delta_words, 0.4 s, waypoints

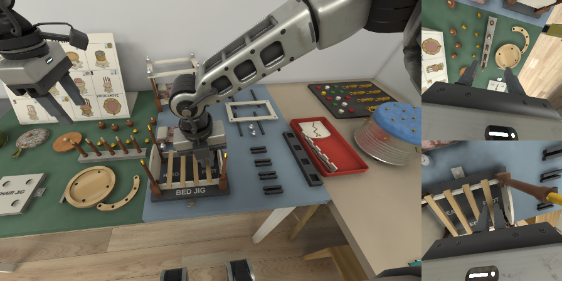R -10 378 256, 14 99 2, 98 -14 10, 11. L -310 237 301, 0 100 0, 10 0 -99, 59. Base. Head -6 49. Camera 445, 0 75 66, 100 0 0

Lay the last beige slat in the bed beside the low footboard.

R right 2 down 2 away 1 tipnear 1 tipleft 8 close 11 L right 0 B500500500
